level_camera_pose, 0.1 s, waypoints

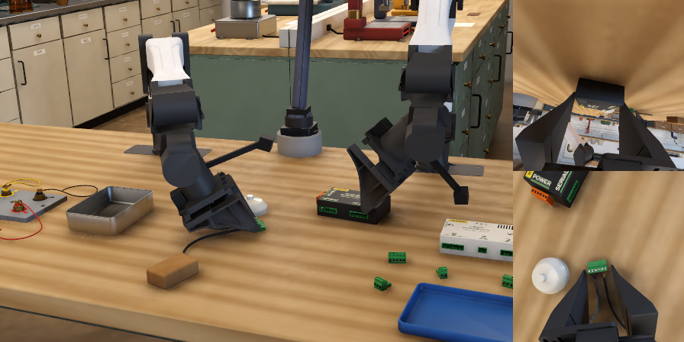R -26 463 1131, 44 89 9, 17 2 -99, 42. L 187 448 1165, -60 73 34, -50 0 -87, 75. Camera 479, -1 32 95, 100 4 0
R494616533544589509517502401042 L547612541440573534450500413075

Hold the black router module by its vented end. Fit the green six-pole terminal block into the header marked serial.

R494616533544590508516501401020 L547612541439572534451500413064
